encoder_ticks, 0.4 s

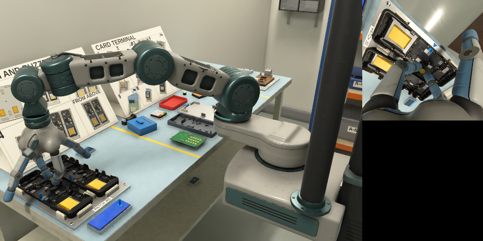R joints 2 -56 58 43 5 80 55, 539 413 47, 0 -3 -100, 100 -10 0, 13, tips 0 -16 158, 115 0 145, 0 16 158, -115 0 145. Torso joints 511. Base. Camera -164 855 586, 50 -75 -44, -83 -55 0
2071,1406,2713,2536,2101,2960,2677,13,0,-16,158,115,0,145,0,16,158,-115,0,145,511,0,0,2048

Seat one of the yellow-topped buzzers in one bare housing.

2075,1400,2723,2543,2107,2943,2676,0,0,-14,157,115,0,145,0,12,155,-115,0,145,511,0,0,2048
